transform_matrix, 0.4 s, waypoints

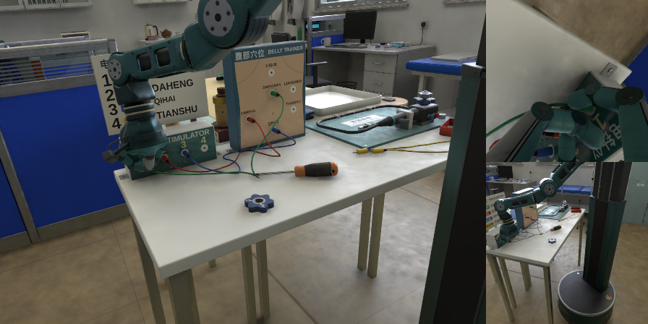R 542 -232 30, 24 -37 -90, 50 -75 44, 16, tips 0 29 106, 8 5 135, -8 5 135. Base. Camera 232 481 348, 10 -92 -39, -99 -8 -7
matrix: 0.833 0.498 0.240 0.542 0.553 -0.747 -0.369 -0.232 -0.004 0.440 -0.898 0.030; gripper: 0.016; thumb: 0.000 0.029 0.106; index: 0.008 0.005 0.135; middle: -0.008 0.005 0.135
base: 0.000 0.000 0.000

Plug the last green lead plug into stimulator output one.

matrix: 0.839 0.484 0.249 0.544 0.544 -0.750 -0.377 -0.234 0.004 0.451 -0.892 0.031; gripper: 0.000; thumb: 0.000 0.030 0.105; index: -0.002 -0.001 0.129; middle: 0.002 -0.001 0.128
base: 0.000 0.000 -0.002
